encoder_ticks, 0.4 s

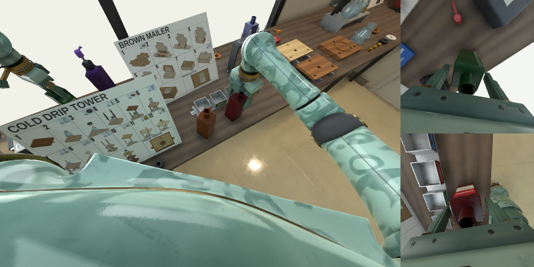R joints 64 10 -59 77 100 -131 -39, 520 -58 125, 0 0 -100, -64 -77 0, 80. L joints 68 78 -75 51 121 -92 -11, 376 701 126, 0 0 -100, 17 99 0, 80. Torso joints 354. Base. Camera 121 14 568, 42 10 -90, 22 -97 0
2780,2163,1381,2924,3189,559,1603,80,2825,2939,1194,2628,3425,1002,1926,80,354,0,0,2048

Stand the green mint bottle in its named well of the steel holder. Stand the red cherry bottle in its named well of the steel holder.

2781,2163,1382,2922,3189,558,1601,50,2827,2937,1195,2623,3425,1000,1925,50,354,0,0,2048
